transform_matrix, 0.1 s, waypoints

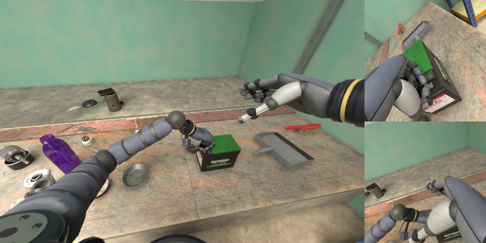R 423 -24 799, 9 82 -57, 99 -2 13, 96, tips 15 -12 123, 21 106 124, 4 106 125, -13 107 122, -28 104 102. L 537 54 471, 5 -11 -99, -46 88 -12, 0, tips 18 -36 107, 19 -56 107, 6 -44 70, -9 -40 64, -21 -41 57. Camera 132 28 939, 75 26 -61, 32 -95 0
right matrix: -0.094 0.991 0.090 0.423 0.573 -0.020 0.819 -0.024 0.814 0.129 -0.566 0.799; gripper: 0.096; thumb: 0.015 -0.012 0.123; index: 0.021 0.106 0.124; middle: 0.004 0.106 0.125; ring: -0.013 0.107 0.122; little: -0.028 0.104 0.102
left matrix: -0.887 -0.458 0.055 0.537 -0.462 0.880 -0.109 0.054 0.002 -0.122 -0.993 0.471; gripper: 0.000; thumb: 0.018 -0.036 0.107; index: 0.019 -0.056 0.107; middle: 0.006 -0.044 0.070; ring: -0.009 -0.040 0.064; little: -0.021 -0.041 0.057

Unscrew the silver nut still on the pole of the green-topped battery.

left matrix: -0.888 -0.455 0.058 0.537 -0.459 0.881 -0.114 0.054 0.001 -0.127 -0.992 0.469; gripper: 0.003; thumb: 0.020 -0.034 0.106; index: 0.019 -0.060 0.106; ring: -0.009 -0.040 0.063
